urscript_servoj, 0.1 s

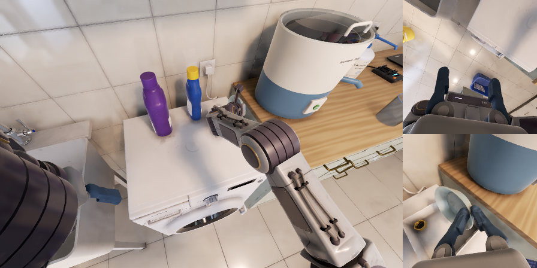R joints 119 3 -8 70 47 -10 14, 535 -467 998, 30 -81 -51, -77 -52 37, 3. L joints 165 -11 32 71 61 -91 -28, 359 80 1218, 0 0 -100, 0 -100 0, 72. Torso joints 454. Base. Camera 220 -41 1488, 49 -33 -81, -57 -82 0
servoj([2.0754, 0.0440, -0.1333, 1.2260, 0.8224, -0.1809, 0.2466]) # right
rq_move(246) # right
servoj([2.8819, -0.1882, 0.5516, 1.2405, 1.0598, -1.5940, -0.4805]) # left
rq_move(0) # left
set_torso([0.454])
set_base([0.000, 0.000, 0.0000])

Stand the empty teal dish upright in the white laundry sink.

servoj([2.2659, 0.1643, -0.0712, 1.3709, 0.7335, -0.2020, 0.2506]) # right
rq_move(255) # right
servoj([2.8825, -0.1893, 0.5505, 1.2402, 1.0592, -1.5949, -0.4805]) # left
